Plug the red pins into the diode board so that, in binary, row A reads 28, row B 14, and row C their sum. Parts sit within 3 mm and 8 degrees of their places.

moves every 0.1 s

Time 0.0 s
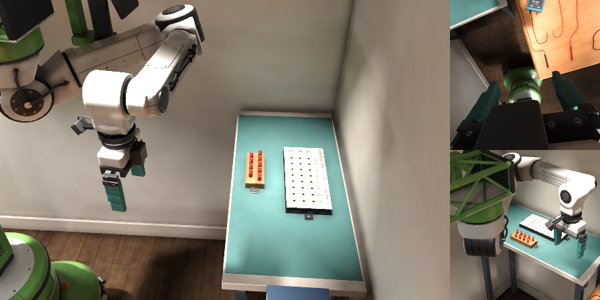C539 R453658409500600500480500402094e476605489

hold
B503503500
B509511500
B518520500
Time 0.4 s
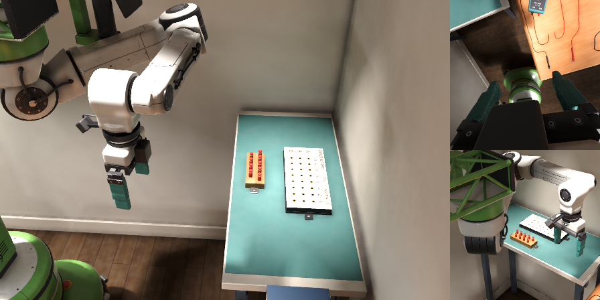C539 R455658411500600500480500402094e478605490

B525528500
B528532501
B528533501
B526530500
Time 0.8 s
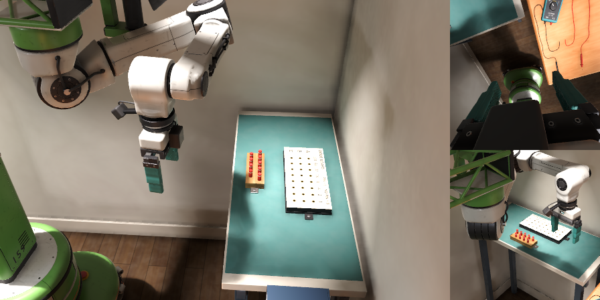C539 R472658424500600500480500402094e492605502

B521524500
B513515501
hold
hold
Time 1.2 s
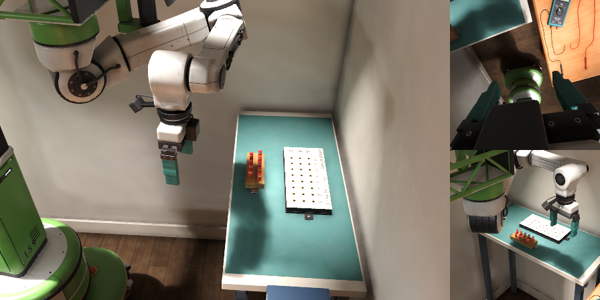C539 R478658428500600500480500402094e500605508

hold
hold
hold
hold
Re502507499
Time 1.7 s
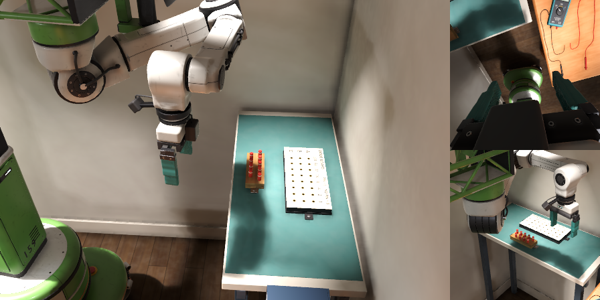C539 R477658428500600500480500402094e500605507

Re504515497
Re505520495
R500499501500500500460e505523496
R506499508500499500460e501525504
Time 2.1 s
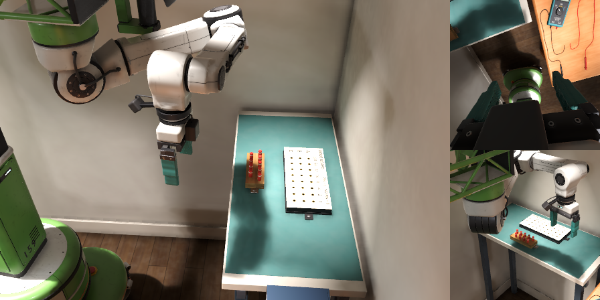C539 R477658428500600500480500402094e502613506

R513500517500499500460e495523519
R520501527500499500500e490531528
R525502534500498500500e486544528
R529506539e480540533
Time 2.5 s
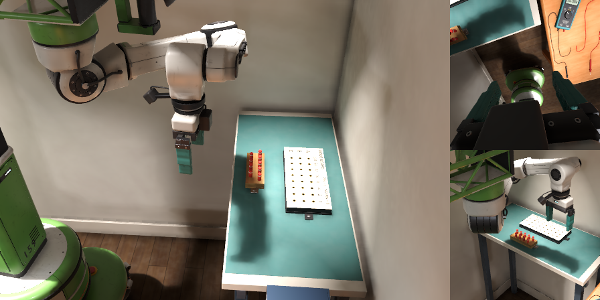C539 R485659439499600499482499402094e498627516

R531511542501498499500e474524538
R531516542501498499460e469509543
R531520541500498500460e467504541
R530524539500498500460e468505536
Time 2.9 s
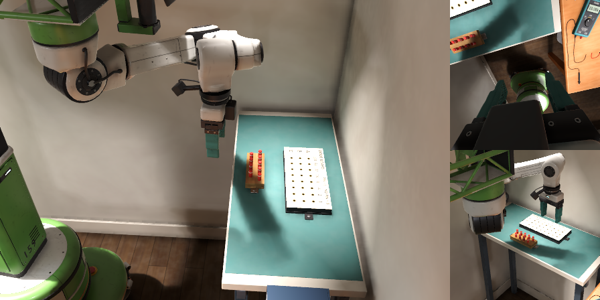C539 R498665457499600500485499401066e485635533

R528527537500498499460e471505528
R527530535501499499461e474503524
R526533534500499499500e475500521
R525535533500498500500e478503517
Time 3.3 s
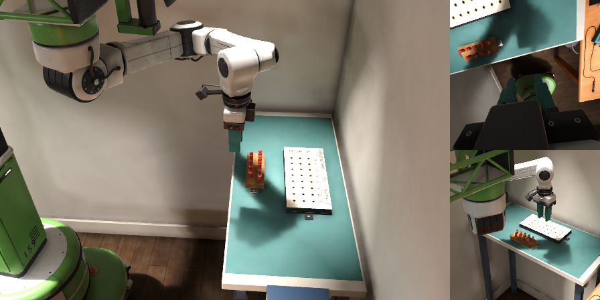C539 R510678472500600500487500401030e473636544

R524537532500498500500e481510513
R523539530500498499500e484518508
R522539529e486520505
R521540528500498500500e489518503
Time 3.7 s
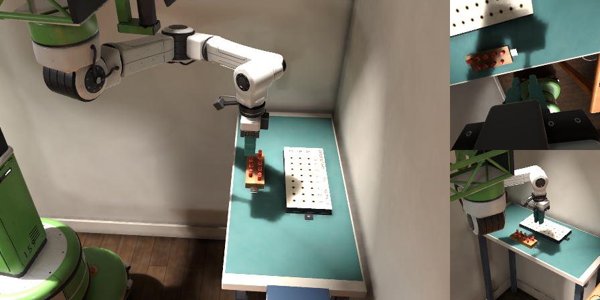C539 R520695486500600500490500401018e466643548

R520541527
R517537523501498499500
R514531519501498499500
R510522513
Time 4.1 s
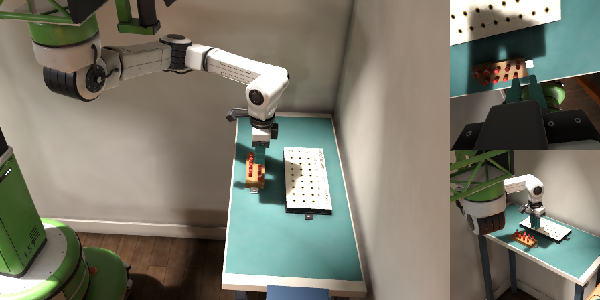C539 R526710495500600500492500400018e463650548

R506514508500499500500
R503507504
R501502501500499499500
hold
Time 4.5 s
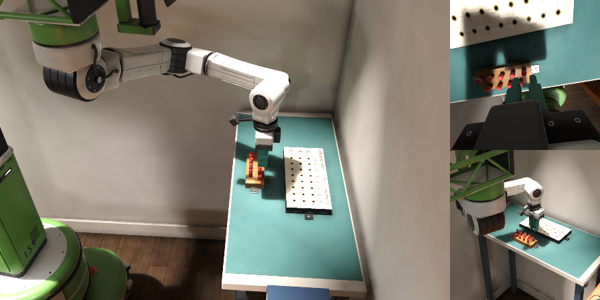C539 R529715498500600500494500400018e462652547

hold
hold
hold
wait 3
R498509501
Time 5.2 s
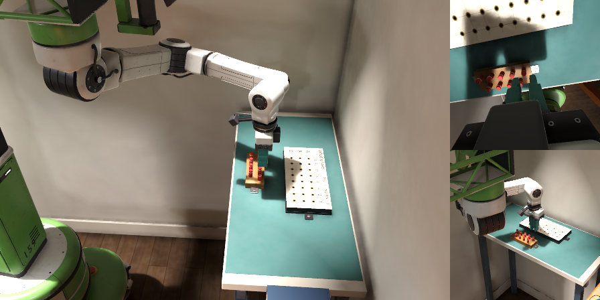C539 R529715498501600500494500400018e462652547

R497519502
R497524502
R497524502e497509498
R498521502
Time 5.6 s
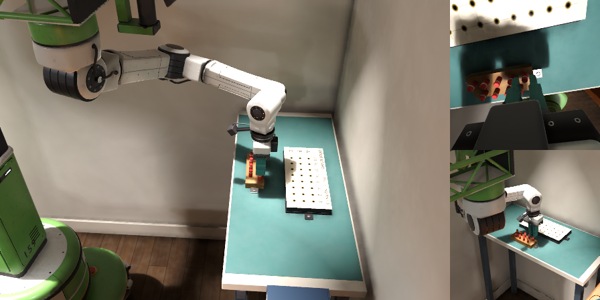C539 R528725499500600500494500400018e461656546

R499517501
R500514499
R500511500
hold
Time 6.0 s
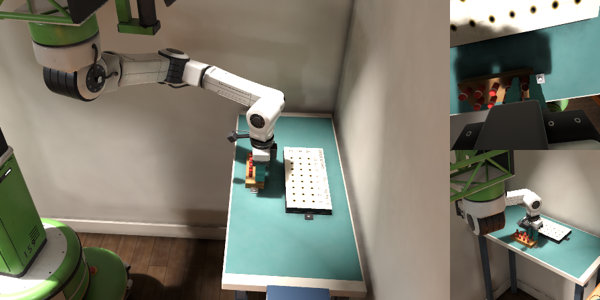C539 R528731499500600500494500400018e460659545

hold
hold
R500500500500500500483
hold
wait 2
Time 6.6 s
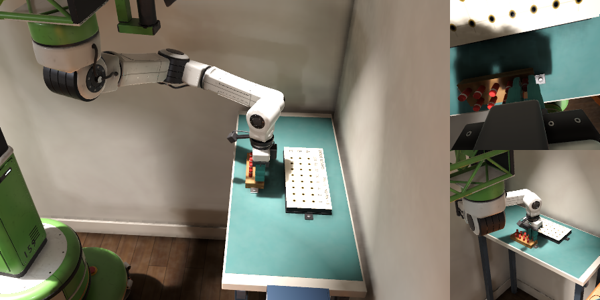C539 R528731499500600500494500400012e460660545

hold
hold
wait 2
R499488500
R501476500
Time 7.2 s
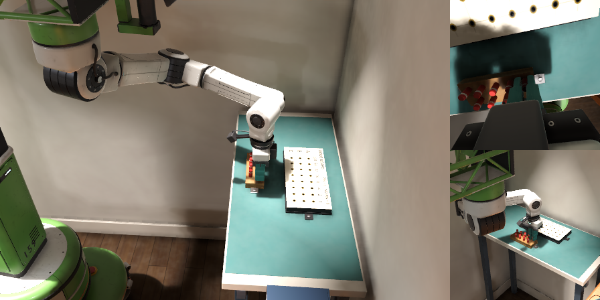C539 R528730499501600500494500400011e460659546

R507472500
R515475501
R531482503e524485490
R547489504e533486482
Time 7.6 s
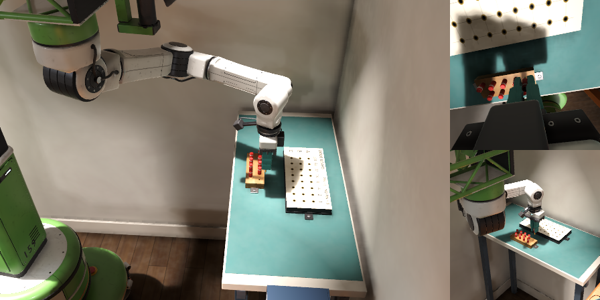C539 R534719500500600500494500400011e465653545

R554495504500500500500e538490474
R554499504e537493470
R554502505e536494466
R550506505e534496464
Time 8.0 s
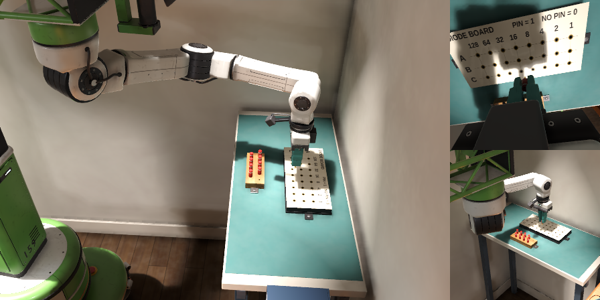C539 R558718502499600499494499400011e482649532

R535514503
R519520502
R507515502
R502506501
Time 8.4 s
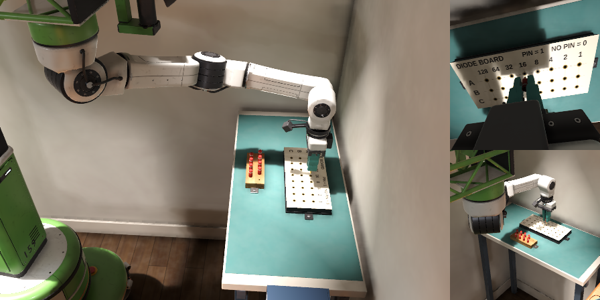C539 R568724503500600500494500400011e489651523

hold
hold
R500503500
R500506500
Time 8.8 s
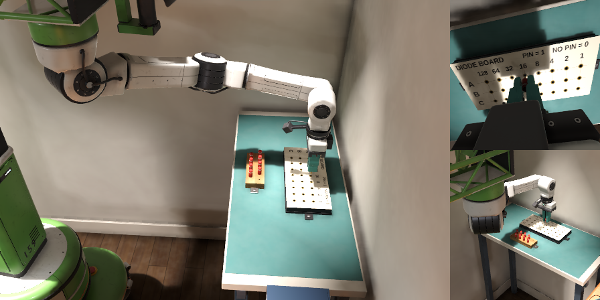C539 R568726503500600500494500400011e489651522

R500509499
R499510500
R499511500
R500510500
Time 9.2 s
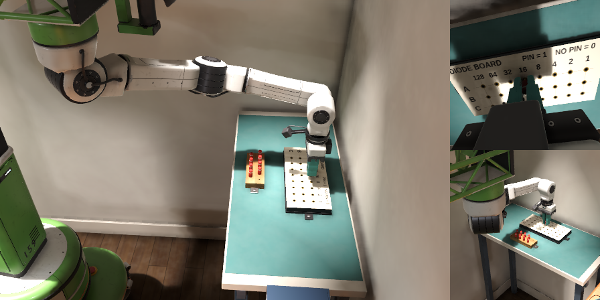C539 R568730503500600500494500400011e489654521

R500506500
hold
hold
hold
R500502500
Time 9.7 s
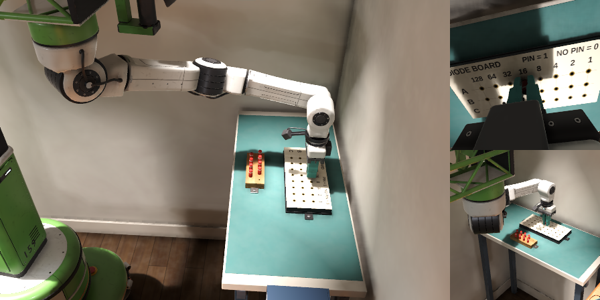C539 R568731503500600500494500400011e489654520

R500503500
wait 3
R500500500500500500510
R500500500500500500507
hold
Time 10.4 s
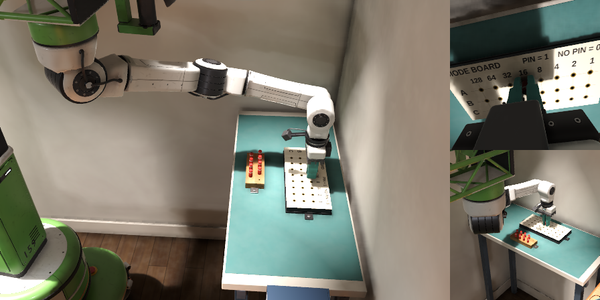C539 R568732503500600500494500400011e489655520

hold
hold
hold
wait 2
R499487500
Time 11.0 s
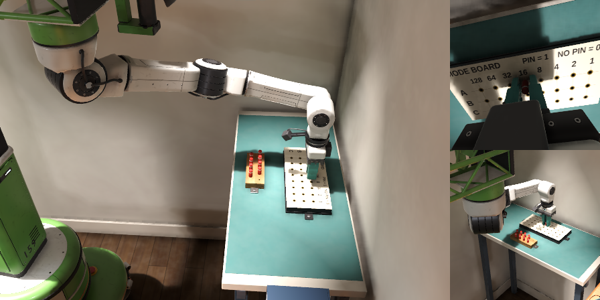C539 R568732503500600500494500400018e489655520

R498476500
R488476500
R476484500e483494526
R465491501e474498532
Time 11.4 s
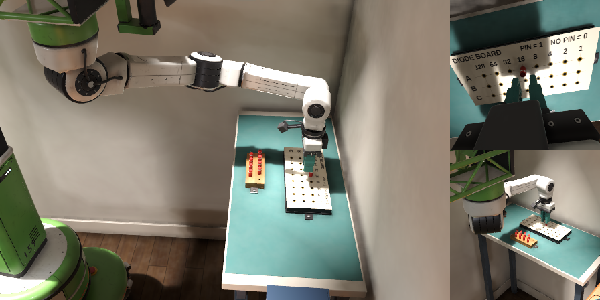C539 R563724503500600500494500400018e485652528

R457495501e470502533
R454498501e467505531
R454499500e467506527
R453500500e467506524
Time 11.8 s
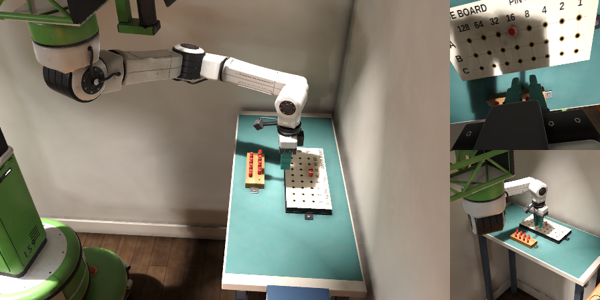C539 R544722503501600500494500400018e471653541

R453501500e467505522
R456501500e468504519
R460501500e471504516
R470504500
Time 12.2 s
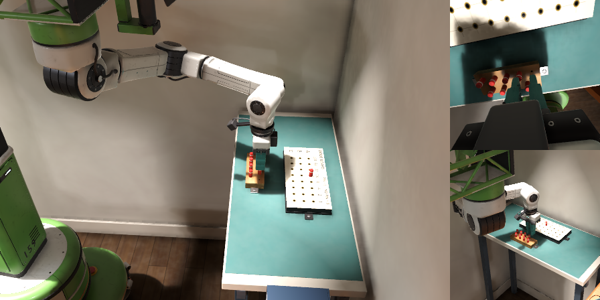C539 R526723503501600500494500400018e457655549

R481507501
R491505500
hold
hold
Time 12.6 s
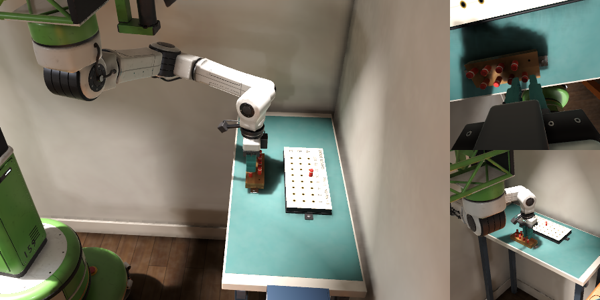C539 R521725503500600500494500400018e453656550

hold
R500508500
R500517501
R500517500
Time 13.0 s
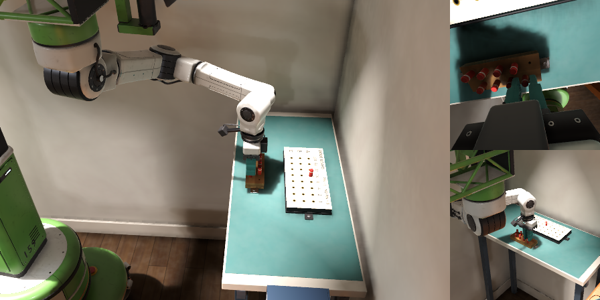C539 R521729503500600500494500400018e453658550

R500511500
R500506500
hold
hold
R500499500500500500482
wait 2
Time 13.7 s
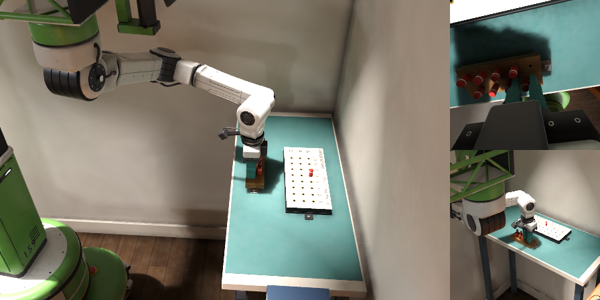C539 R521731503500600500494500400018e453660549

hold
hold
hold
hold
hold
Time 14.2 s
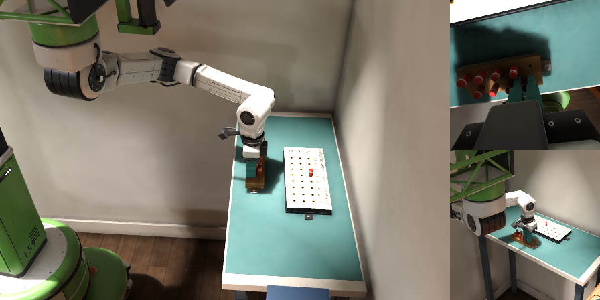C539 R521731503500600500494500400011e453660549

R499488500
R500477500
R506472499e507484503
R514475497e514484499
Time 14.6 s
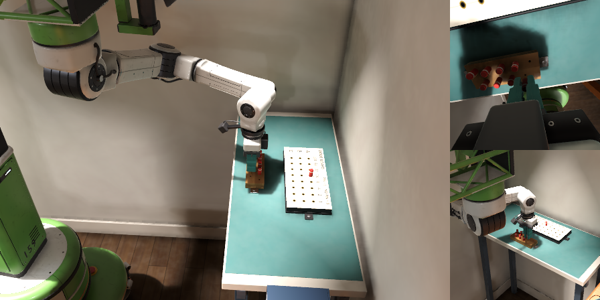C539 R522724503500600500494500400011e454656550

R528482495e525488491
R541489493e534492483
R548495492e538494477
R549498492e538494474
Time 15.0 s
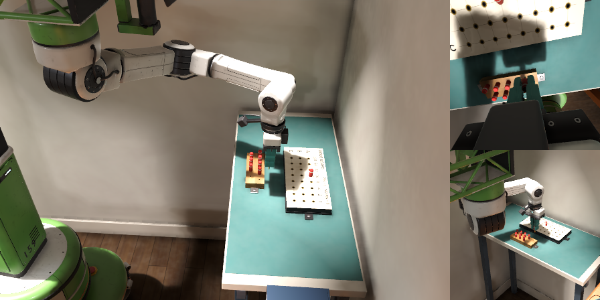C539 R537718501499600500494500400011e467652544

R549500492e537495471
R549500492e535495469
R548502493e534495466
R545506493e531497464
